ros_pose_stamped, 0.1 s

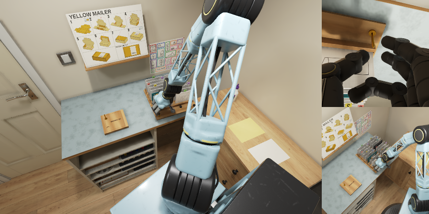R 543 -272 97, 35 5 -94, 11 99 9, 21, tips 0 -23 176, 30 19 178, 0 21 178, -30 -25 119. Camera 0 153 906, 51 -41 -76, -63 -78 0
pose: {position: {x: 0.5425, y: -0.2721, z: 0.0970}, orientation: {x: 0.065, y: 0.982, z: 0.035, w: 0.176}}
gripper: {position: 0.0211}
thumb: {thumb_x: 0.0000, thumb_y: -0.0233, thumb_z: 0.1758}
index: {index_x: 0.0303, index_y: 0.0187, index_z: 0.1782}
middle: {middle_x: 0.0000, middle_y: 0.0211, middle_z: 0.1782}
ring: {ring_x: -0.0303, ring_y: -0.0251, ring_z: 0.1190}

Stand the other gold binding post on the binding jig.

pose: {position: {x: 0.5425, y: -0.2747, z: 0.0919}, orientation: {x: 0.067, y: 0.981, z: 0.032, w: 0.178}}
gripper: {position: 0.0209}
thumb: {thumb_x: 0.0000, thumb_y: -0.0232, thumb_z: 0.1760}
index: {index_x: 0.0303, index_y: 0.0184, index_z: 0.1781}
middle: {middle_x: 0.0000, middle_y: 0.0210, middle_z: 0.1783}
ring: {ring_x: -0.0303, ring_y: -0.0254, ring_z: 0.1195}
